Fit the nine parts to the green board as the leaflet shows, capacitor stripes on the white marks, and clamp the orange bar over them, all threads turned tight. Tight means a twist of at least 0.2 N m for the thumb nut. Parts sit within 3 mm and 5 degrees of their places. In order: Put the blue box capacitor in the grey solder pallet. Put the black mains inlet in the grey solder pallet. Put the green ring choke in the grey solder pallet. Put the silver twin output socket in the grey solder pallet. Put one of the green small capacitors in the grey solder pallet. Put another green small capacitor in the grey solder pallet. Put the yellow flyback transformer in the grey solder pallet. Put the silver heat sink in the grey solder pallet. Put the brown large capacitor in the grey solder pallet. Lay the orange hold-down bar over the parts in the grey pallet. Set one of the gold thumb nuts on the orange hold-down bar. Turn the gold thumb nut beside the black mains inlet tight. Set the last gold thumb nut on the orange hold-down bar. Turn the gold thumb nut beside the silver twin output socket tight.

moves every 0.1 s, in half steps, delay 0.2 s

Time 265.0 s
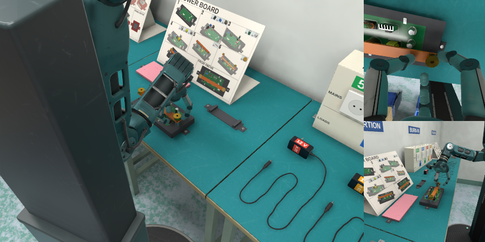C545 R491670423500600500540501409042t500471652i527516653m476514652e460620353

R547502515t500502500
R547502533t500507499i501501500
R532502540t500509498
R504500542
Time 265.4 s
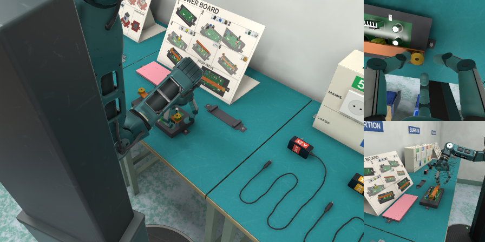C545 R498670423500600501541501409044t500465654i524514652m475514653e463621359

R476498538t500501500
R456498528t500499500
R438498523
R425498511t500499500m504497498
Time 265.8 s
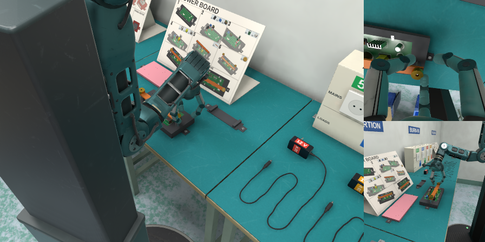C545 R501671428502600499541498409042t500472652i525514652m471517654e466621362

R488502512499500498500 B500500500
R489502519498500496500
R497504512497502495500
Rm505497499
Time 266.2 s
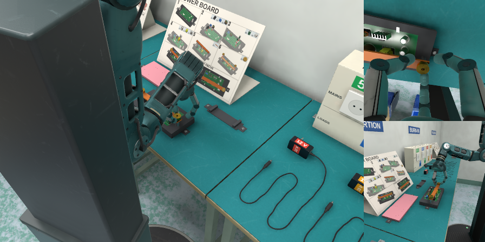C545 R500671428504600498544496410043t500471652i525514652m472516653e466621360

R511498499m506496499
hold
Rm507496498
Rm508495498
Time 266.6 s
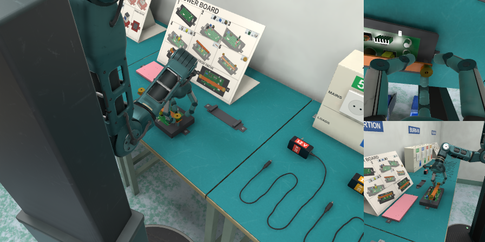C545 R497671429505600497543495410043t500471652i525514652m471516653e466621360

hold
Rm509495497
R500500504m509495497
Rm510494497
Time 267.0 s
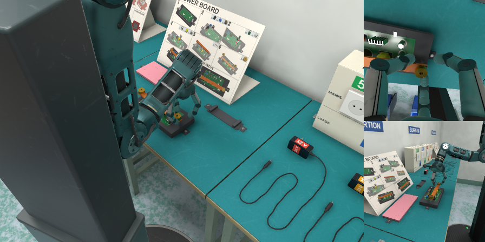C545 R498671428505600497543495410043t500471652i525514652m472516653e466621360

hold
Rm510494497
R501498506
Rm511494496
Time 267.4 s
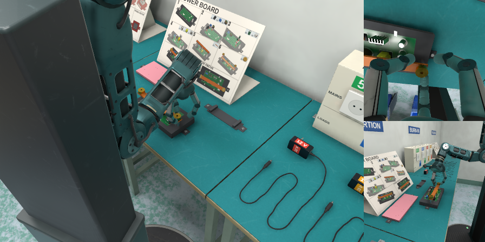C545 R498671428504600497543495410042t500471652i525514652m473516653e466621360

hold
Rm511494496
hold
R493496499504494503500m512493496
